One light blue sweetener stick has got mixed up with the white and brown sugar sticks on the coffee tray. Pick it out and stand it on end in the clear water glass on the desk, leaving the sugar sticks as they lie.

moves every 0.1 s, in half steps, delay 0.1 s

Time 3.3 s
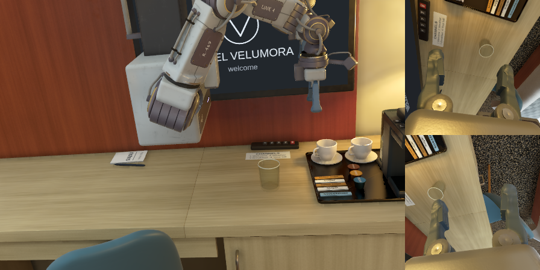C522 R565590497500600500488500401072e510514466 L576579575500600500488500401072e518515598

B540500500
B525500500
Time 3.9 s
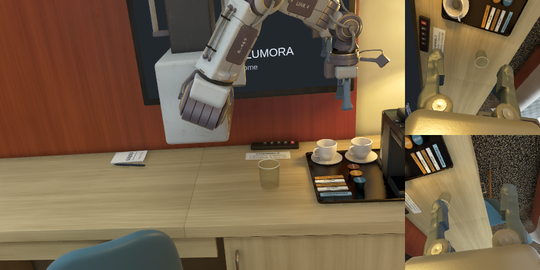C522 R578590496500600500488500401072e527514464 L590579574500600500488500401072e536515596

hold
hold
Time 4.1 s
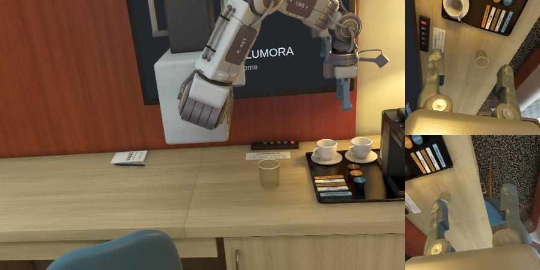C522 R579590495500600500488500401072e527514464 L590579574500600500488500401072e536515596

R499512509
R500526519499500497500
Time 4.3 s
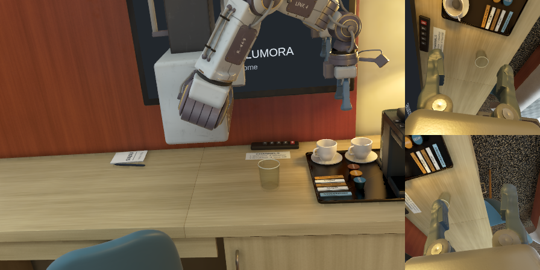C522 R579590496500600500488500401072e527514464 L590579574500600500488500401072e536515596

R497550537499500494500
R498570551499500490460
